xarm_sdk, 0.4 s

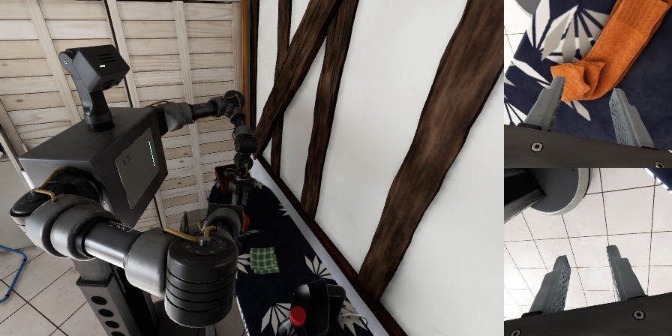R 363 -199 1060, -21 -4 -98, 93 -33 -19, 40. L 401 259 1013, -7 -22 -97, 66 72 -21, 49. Base. Camera 504 -624 1760, -5 85 -53, 100 6 1
right.set_servo_cartesian([362.7, -199.4, 1060.4, -169.1, 6.1, 71.6])
right.set_gripper_position(310)
left.set_servo_cartesian([401.1, 259.4, 1012.9, -168.0, 5.3, 138.4])
left.set_gripper_position(381)
base.move(0.0, 0.0, 0.0)

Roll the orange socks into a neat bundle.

right.set_servo_cartesian([362.8, -198.6, 1060.7, -169.1, 6.1, 71.6])
left.set_servo_cartesian([392.0, 287.2, 1013.4, -172.3, 7.3, 105.6])
left.set_gripper_position(404)
